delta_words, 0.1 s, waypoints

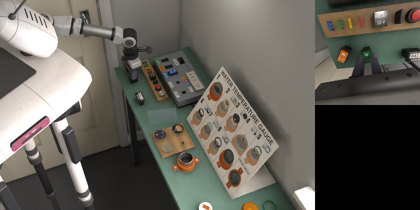R -160 1470 1455, 0 100 0, 47 0 -88, 18. Base. Camera 1514, -2 76 65, 100 3 0

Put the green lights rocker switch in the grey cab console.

R right 3 up 22 away 2 ccw 1 close 18 B500500500
